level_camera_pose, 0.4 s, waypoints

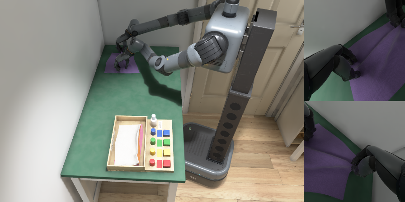R -223 1013 1503, 1 100 0, -100 1 1, 0, tips 17 46 121, 25 58 124, 6 57 124, -13 53 121. L -205 1031 1323, 0 100 -1, 100 0 6, 30, tips 17 -23 124, 26 -70 125, 6 -70 124, -15 -71 121. Base. Camera 1051, 0 72 69, 100 0 0
R444753626501600500400501501000t500500500i500500500m500500500r500500500 L449758581500600499600500506030t500500500i500500500m500500500r500500500 B500500500

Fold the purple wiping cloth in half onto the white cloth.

R444753626500600500400500502000t504523487i499482492m500490495r500501500 L448758581501600499600499506030m500501500r500501500
